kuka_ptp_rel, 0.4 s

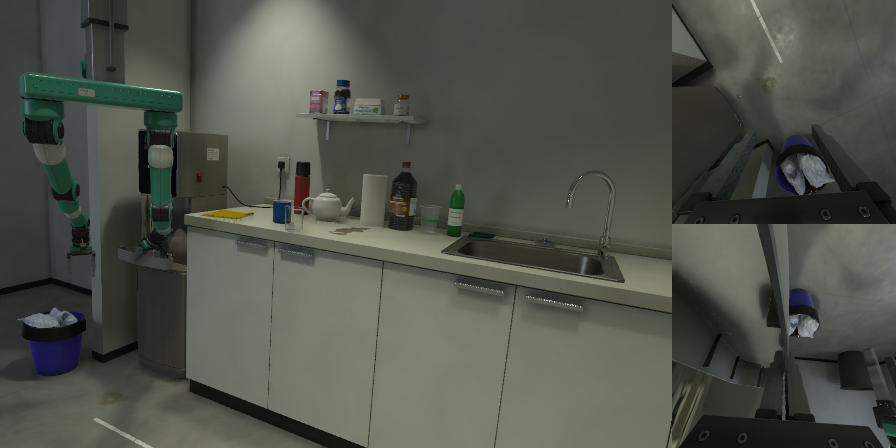R joints 22 -5 74 48 -46 -74, 354 -205 652, 64 31 -70, -43 90 1, 3. L joints -26 34 21 0 -55 26, 334 37 604, 0 0 -100, 0 100 0, 80. Torso joints 245. Base. Camera -1874 437 1242, 75 -64 -17, -64 -77 6

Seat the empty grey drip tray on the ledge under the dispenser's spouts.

R: PTP_REL {A1 7.76, A2 10.79, A3 -17.56, A4 5.03, A5 -1.24, A6 -12.99}
R: GRIP(0.0)
L: PTP_REL {A1 0.00, A2 -0.08, A3 0.15, A4 0.00, A5 -0.08, A6 0.00}
